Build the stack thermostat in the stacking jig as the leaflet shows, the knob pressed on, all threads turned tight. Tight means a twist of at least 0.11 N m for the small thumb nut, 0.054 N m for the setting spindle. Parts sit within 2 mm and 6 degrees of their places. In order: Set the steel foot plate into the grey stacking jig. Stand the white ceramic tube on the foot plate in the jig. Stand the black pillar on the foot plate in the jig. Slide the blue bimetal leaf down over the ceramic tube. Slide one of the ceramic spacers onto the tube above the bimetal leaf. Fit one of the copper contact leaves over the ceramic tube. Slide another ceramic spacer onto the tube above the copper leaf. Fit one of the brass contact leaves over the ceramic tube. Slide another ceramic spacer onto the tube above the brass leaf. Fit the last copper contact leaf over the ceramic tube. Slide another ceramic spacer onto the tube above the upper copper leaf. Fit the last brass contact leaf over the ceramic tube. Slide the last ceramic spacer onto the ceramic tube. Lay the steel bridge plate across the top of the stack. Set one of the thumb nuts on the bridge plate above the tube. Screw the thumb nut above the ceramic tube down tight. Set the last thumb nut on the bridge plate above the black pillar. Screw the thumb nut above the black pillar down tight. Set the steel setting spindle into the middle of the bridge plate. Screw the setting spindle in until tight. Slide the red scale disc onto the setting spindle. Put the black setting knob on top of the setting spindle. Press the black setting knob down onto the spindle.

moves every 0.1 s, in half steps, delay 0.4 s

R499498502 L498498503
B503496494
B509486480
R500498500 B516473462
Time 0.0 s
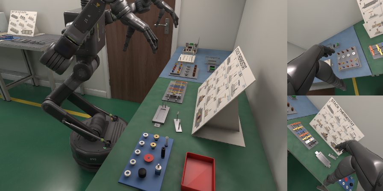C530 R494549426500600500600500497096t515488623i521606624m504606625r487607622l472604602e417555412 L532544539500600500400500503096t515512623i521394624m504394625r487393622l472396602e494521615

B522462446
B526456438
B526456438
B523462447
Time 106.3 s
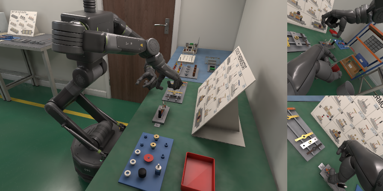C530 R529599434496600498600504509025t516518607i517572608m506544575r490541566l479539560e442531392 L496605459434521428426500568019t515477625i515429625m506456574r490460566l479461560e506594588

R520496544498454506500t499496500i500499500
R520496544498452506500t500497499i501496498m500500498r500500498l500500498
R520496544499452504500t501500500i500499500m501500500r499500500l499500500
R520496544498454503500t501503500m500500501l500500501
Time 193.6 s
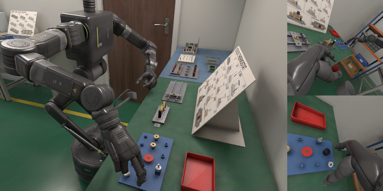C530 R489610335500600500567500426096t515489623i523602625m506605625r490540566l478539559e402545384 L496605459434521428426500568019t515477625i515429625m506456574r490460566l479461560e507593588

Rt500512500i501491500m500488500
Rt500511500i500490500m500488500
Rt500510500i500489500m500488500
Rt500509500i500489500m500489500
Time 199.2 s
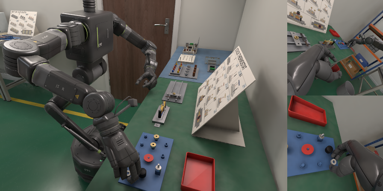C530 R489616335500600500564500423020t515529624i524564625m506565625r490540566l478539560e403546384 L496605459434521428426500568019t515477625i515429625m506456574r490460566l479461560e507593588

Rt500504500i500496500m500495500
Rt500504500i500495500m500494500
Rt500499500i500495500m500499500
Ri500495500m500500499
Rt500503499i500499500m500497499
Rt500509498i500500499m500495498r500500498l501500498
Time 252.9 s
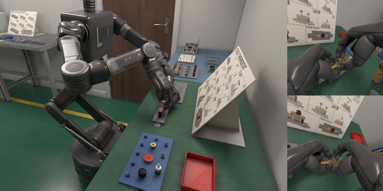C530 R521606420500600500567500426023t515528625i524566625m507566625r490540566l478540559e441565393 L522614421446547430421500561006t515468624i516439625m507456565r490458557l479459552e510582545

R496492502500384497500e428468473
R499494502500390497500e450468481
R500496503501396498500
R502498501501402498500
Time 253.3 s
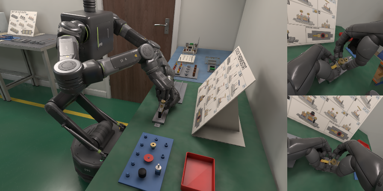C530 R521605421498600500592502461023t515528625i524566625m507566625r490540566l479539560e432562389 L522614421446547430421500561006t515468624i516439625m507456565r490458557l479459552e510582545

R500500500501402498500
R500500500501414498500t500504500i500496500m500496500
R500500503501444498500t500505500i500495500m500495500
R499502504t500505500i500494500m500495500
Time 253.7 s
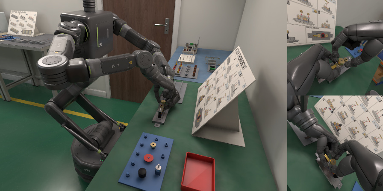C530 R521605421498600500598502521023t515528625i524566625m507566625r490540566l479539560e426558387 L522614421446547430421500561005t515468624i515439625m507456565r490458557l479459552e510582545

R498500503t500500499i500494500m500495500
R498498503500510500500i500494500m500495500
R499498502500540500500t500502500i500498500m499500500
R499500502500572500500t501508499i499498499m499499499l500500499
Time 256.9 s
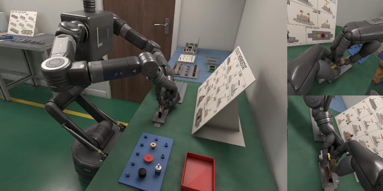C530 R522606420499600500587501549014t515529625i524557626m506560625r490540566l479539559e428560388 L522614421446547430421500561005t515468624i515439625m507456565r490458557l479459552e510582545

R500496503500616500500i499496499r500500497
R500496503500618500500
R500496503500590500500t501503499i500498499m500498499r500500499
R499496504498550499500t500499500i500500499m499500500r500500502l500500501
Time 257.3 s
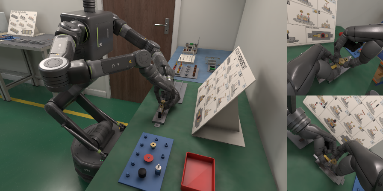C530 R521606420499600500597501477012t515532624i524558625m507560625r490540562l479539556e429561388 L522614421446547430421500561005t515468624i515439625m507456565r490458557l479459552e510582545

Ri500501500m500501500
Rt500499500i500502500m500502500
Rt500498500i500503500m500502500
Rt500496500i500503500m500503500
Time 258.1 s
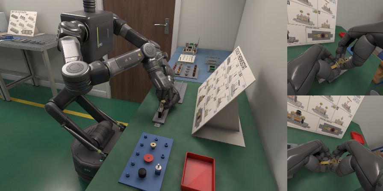C530 R521606421500600500567500425019t514528624i524561625m506563626r490540562l479539556e441566393 L522614421446547430421500561005t515468624i515439625m507456565r490458557l479459552e510582545

Rr500500502l500500502
Rl500500502
Ri500501500
Rr500500501
hold
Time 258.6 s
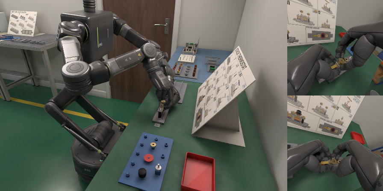C530 R522606421500600500567500426023t515528624i524565625m506566626r491540565l479539559e441566393 L522614421446547430421500561005t515468624i515439625m507456565r490458557l479459552e510582545

R499496502500490500500
R499494502500452500500
R497492500499412502500
R497492500500388500500
R497492500500386500500e434468475
R499494502501390498500e454466482
R500496503501398498500
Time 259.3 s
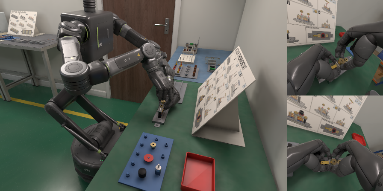C530 R522605421500600500579501439023t515528624i524566625m506566626r491540566l479539560e435564390 L522614421446547430421500561005t515468624i515439625m507456565r490458557l479459552e510582545

R500498503501402498500
R500500500501402498500
R500500500502414497500t500504500i500496500m500495499
R500502503501448498500t500505500m500494499
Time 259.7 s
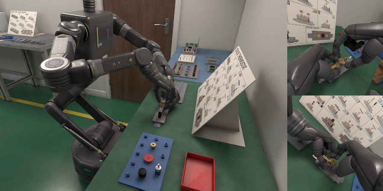C530 R521605420498600500600502507023t515528624i524566625m506566626r491540566l479539560e426559387 L522614421446547430421500561005t515468624i515439625m507456565r490458557l479459552e510582545

Ri500496500m500495500
Rt500499500i500496500m500496500
R498498503498512499500i500496500m500495500
R499498502498544499500i500495500m500499500
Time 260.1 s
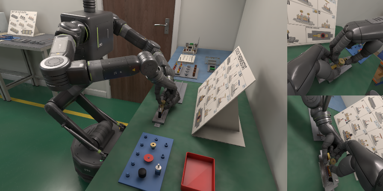C530 R521605420500600500579500561019t515530624i524564625m506564625r491540566l479539560e429560388 L522614421446547430421500561005t515468624i515439625m507456565r490458557l479459552e510582545

R499500502500574500500i499495500m500501500
R498498503500590500500t501505499i499499500m500498499
R498498503500592500500t501509498i499499499m500494498r500500497l500500498
R499498502500598500500i499498498l501500497
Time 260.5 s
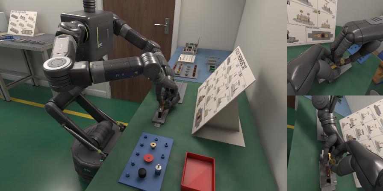C530 R522605420500600500580500561015t515529625i524559625m507559626r491540566l479539560e428560387 L522614421446547430421500561005t515468624i515439625m507456565r490458557l479459552e510582545

R499498502500606500500i499497499r500500497
R500498503500614500500r500500497l501501497
R500498503500616500500
R500498503500604500500t500504499i500498499m499496498l500500499
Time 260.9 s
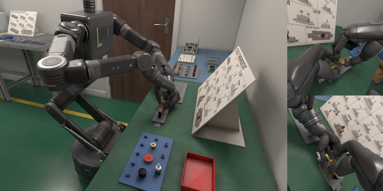C530 R521606420499600500600501508013t515531624i524558625m507560626r491540564l479539558e426560387 L522614421446547430421500561005t515468624i515439625m507456565r490458557l479459552e510582545

R498496503500564500500t500501500i500500499m500499500r500500501l500499501
R498494503499510502500t501499500i500501500m500501500r500500502
R498492503499448502500t501498500i500502500m500501500l500500501
R499492502500406500500t501498500i500503500m500501499l500500501e431470470
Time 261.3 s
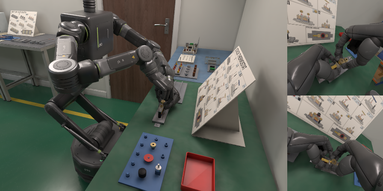C530 R522606420500600501580501440013t514531624i523557625m507560626r491540561l479540555e438565391 L522614421446547430421500561005t515468624i515439625m507456565r490458557l479459552e510582545

R497492500500388500500t500497500i500503500m500502499
R499494502501386498500i500503500m500503500
R500496503501392498500t500499500e459474485
R502498501501398498500i500503500m500503500r500500501
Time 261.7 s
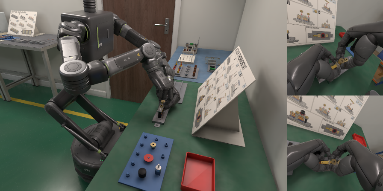C530 R522605421499600500581501442016t515530624i524560625m507562626r491540563l479539556e434563390 L522614421446547430421500561005t515468624i516439625m507456565r490458557l479459552e510582545

R500498500501400498500r500500502l500500502
R499500502501402498500m500501499
R500500503502422497500t500505500i500496500m499494499r499500502l500500502
R500500503501454498500m499495500
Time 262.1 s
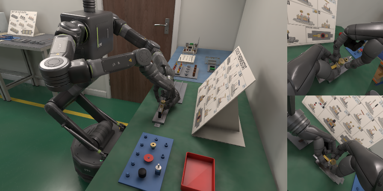C530 R521605421499600500599501510022t515527624i524563625m507565626r491540563l479539557e426558387 L522614421446547430421500561005t515468624i516439625m507456565r490458557l479459552e510582545

Rt500505500i500496500m500495500
Rt500499500i500496500m500495500
R499498502500520500500i500496500m500495500
R499500502500552500500i500495500m500501500
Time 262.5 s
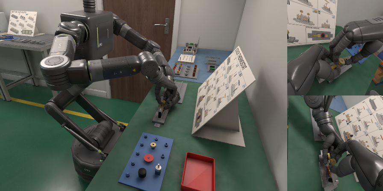C530 R521605420500600500578500562018t515530624i524563625m506563625r490540565l479539559e429559388 L522614421446547430421500561005t515468624i516439625m507456565r490458557l479459552e510582545

R499500502498580499500t500505499i500500499m500499499
R498498503498592499500t500509498i499499499m500497498r500501498l501500498
R499498504500592500500t501508498i499498499r500500497e496524505
R500498503500598500500i499497499m500495498r500500497l501500497
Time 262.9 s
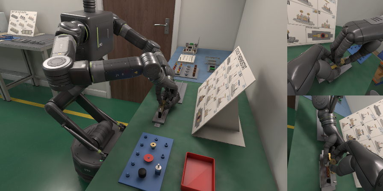C530 R522605420500600500578500562015t515529625i524559625m506559626r490540566l478539559e429559388 L522614421446547430421500561005t515468624i516439625m507456565r490458557l479459552e510582545

R500498503500608500500i499496499r500500497
R500498503500614500500r500500497l500500498
R500498503500616500500r500500497l500500498
R499496502500594500500t501503499i500498499m500498499r500500499l500500499e572518530
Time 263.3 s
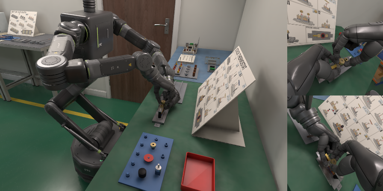C530 R521606420499600500600501505013t514531624i524559625m506560625r490540563l479539558e426562388 L522614421446547430421500561005t515468624i516439625m507456565r490458557l479459552e510582545

R498496503497556500500t500501500i500501500m500500501r500500502l500500501
Rt500499500m500501500r500500502
R498498503499504502500t500499500i500502500m500502500
R499498502t500498500i500502500m500502499
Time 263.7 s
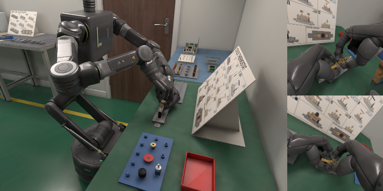C530 R522606420500600501583501444013t515531624i523558625m507560625r490540560l479539555e435566391 L522614421446547430421500561005t515468624i516439625m507456565r490458557l479459552e510582545

Rt500497500i500503500m500503500
Rt500499500m500502500
Ri500503500m500503500r500500502l501500501
Rt501500500m500502500l501500502
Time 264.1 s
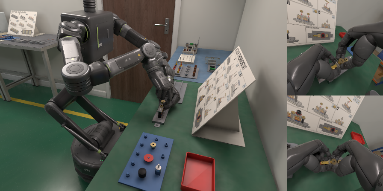C530 R521606420500600500567500426017t514530624i524561625m507562626r490540562l478539556e441567393 L522614421446547430421500561005t515468624i516439625m507456565r490458557l479459552e510582545

Ri500502500r500500502l500500502
Rr500500502l500500502
hold
hold
R499494502500458500500r500501501l500500501
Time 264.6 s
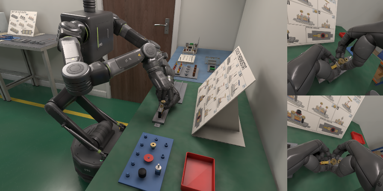C530 R521606420500600500567500426022t515528624i524565625m507566625r490540564l479539558e441567393 L522614421446547430421500561005t515468624i516439625m507456565r490458557l479459552e510582545

R499490502500414500500
R496490499500386500500 L500496503
R496492502501384498500
R499494502501390498500e450468481
R500496503501396498500
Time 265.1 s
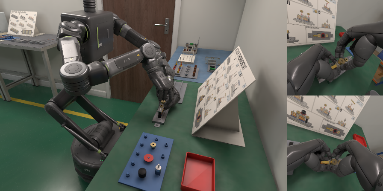C530 R522605420499600500583501444023t515528624i524566625m507566626r490540566l478539560e435565391 L522614421446547430421500561005t515468624i516439625m507456565r490458557l479459552e510582545

R502498501501402498500
R500502503501402498500
R502500501502412497500t500503500i500496500m500496500
R500500503501444498500t500504500i500495500m500494500
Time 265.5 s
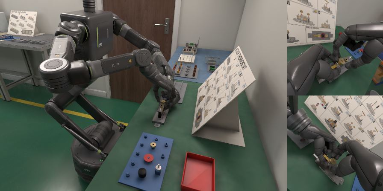C530 R521605420499600499599501513023t515528624i524566625m507566626r490540566l478539560e426560387 L522614421446547430421500561005t515468624i516439625m507456565r490458557l479459552e510582545

Rt500504500i500495500m500494500
Rt500499500i500495500m500494500
R499498502500510500500i500495500m500494500
R499500502500542500500i500494500m500499499
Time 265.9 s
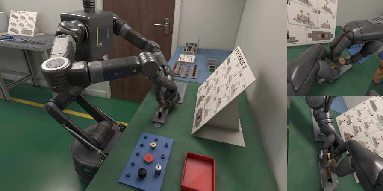C530 R521605420500600500579500561019t515529624i524563625m507564626r490540566l478539560e428561388 L522614421446547430421500561006t515468624i516439625m507456565r490458557l479459552e510582545

R497500500500574500500t500505499i499499499m499498498
R496500502500592500500t501511498i499499499m499496498r500500497l501500497
R498498503500596500500t500509498i499498498
R499498502500602500500t500506499m500494498r500500497
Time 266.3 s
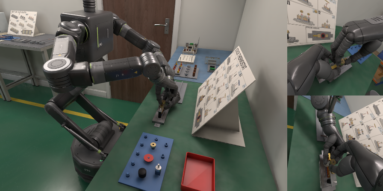C530 R522605420499600500582500557015t515528625i524557626m507559626r490540566l478539560e428561388 L522614421446547430421500561006t515468624i516439625m507456565r490458557l479459552e510582545

R500498503500608500500m500493497r500500497l500500497
R500498503500614500500r500500497
R500498503500616500500r500500497l500501498
R500498503498600499500t500503499i500499500m500497499r500500499
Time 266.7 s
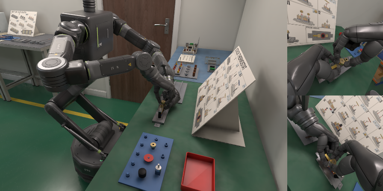C530 R521606420499600501600501498012t515532624i524558625m506560626r490540563l479539557e426561387 L522614421446547430421500561006t515468624i516439625m507456565r490458557l479459552e510582545

R499496504497560500500t500501500i500500501m500499500r500500502l500500501
R498494503499502502500t500499500i500501500m500501500r500500502
R498492503500444503500t500498500i500502500m500501500e458474477
R497492500502404501500t500498500i500502499m500502499
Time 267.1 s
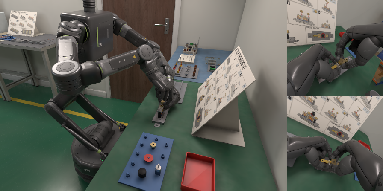C530 R522606420500600501574500433013t515531624i524557625m507560626r490540560l479540554e438566392 L522614421446547430421500561006t515468624i516439625m507456565r490458557l479459552e510582545

R499492502500386500500t500497500i500503500
R499494502501384498500i500503500m500503500
R500496503501392498500i500503500e459474485 Lt501492499i501505499
R500496503501398498500m500503500r500500501l500500501
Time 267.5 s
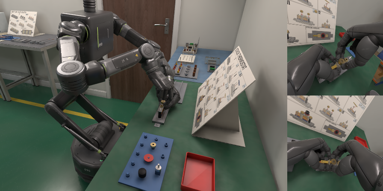C530 R521605420499600500582501443016t515530624i524560625m507562626r490540562l478539556e437565391 L522614421446547430421500561006t515468624i516439625m507456565r490458557l479459552e510582545

R500498503501400498500i500502500r500500502l500500502
R500500500501402498500t501502500i500501500m500498499r500500504l501500504
R502500501502424497500t501506500i500496500m500494499
R500500503
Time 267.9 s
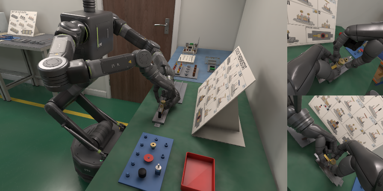C530 R521605420498600500599502512022t514527624i524564625m507565626r490540562l478539556e426560387 L522614421446547430421500561006t515469625i516439625m507456565r490458557l479459552e510582545

R499500502500488500500t500505500i500496500m500495500
R499500502t500500499i500496500m500496500
R500500503500520500500i500496500m500501500
R499500502498554499500t500499500i500495500
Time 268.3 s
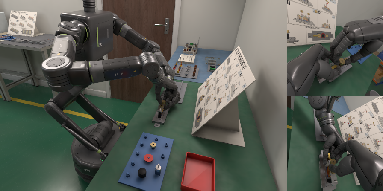C530 R521605420500600500578500563017t515530625i524563625m507562625r490540566l479539559e429560388 L522614421446547430421500561006t516469625i516440625m507456565r490458557l479459552e510582545

R496500502498582499500t500504500i499500500m499498500
R498498503500590500500t501507499i499500499m499496499r500500498l500500498
R500498503500594500500i499498499r500500497
R500498503500600500500t501506498i499497499m500495498l500500497
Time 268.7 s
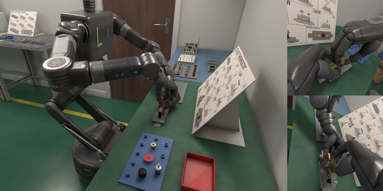C530 R522606420499600500585500553015t515530624i524558626m507561625r490540566l479539560e428560387 L522614421446547430421500561006t516469625i516440625m507456565r490458557l479459552e510582545

R500498503500608500500t500506498i499496499r500500497
R499498502500616500500r500500497l500500498
R500498500500618500500
R499496502498592499500t500503499i500499499m500498499r499500500
